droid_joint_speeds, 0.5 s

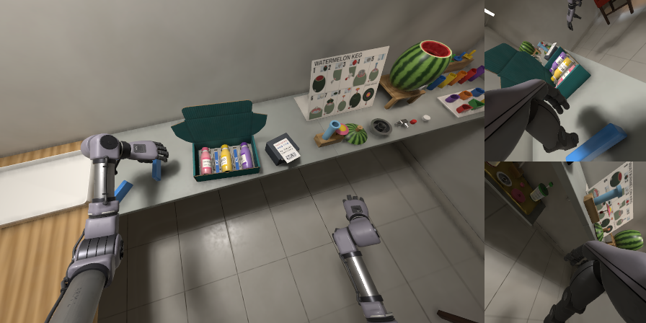R joints -23 26 102 -13 -49 14, 352 -490 739, -5 -48 -87, 100 -2 -4, 96, tips 15 -12 123, 26 105 124, 5 106 125, -16 106 122, -40 102 103. L joints 27 28 82 62 -91 -81, 561 369 867, 22 3 -97, -19 98 -1, 46, tips 15 -17 124, 23 -77 125, 5 -77 125, -14 -78 122, -35 -78 109. Torso joints 451. Base. Camera 222 0 1543, 44 0 -90, -1 -100 0

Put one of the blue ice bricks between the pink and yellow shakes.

[0.00, 0.00, 0.00, 0.00, 0.00, 0.00, 0.00, 0.000, 0.000, 0.000, 0.000, 0.000, 0.000, 0.000, 0.000, 0.000, 0.000, 0.000, 0.000, 0.000, 0.000, 0.000, 0.01, 0.12, -0.13, 0.10, 0.05, -0.14, 0.52, 0.000, 0.000, 0.000, 0.000, 0.000, 0.000, 0.000, 0.000, 0.000, 0.000, 0.000, 0.000, 0.000, 0.000, 0.000, 0.000, 0.000, 0.000, 0.000]
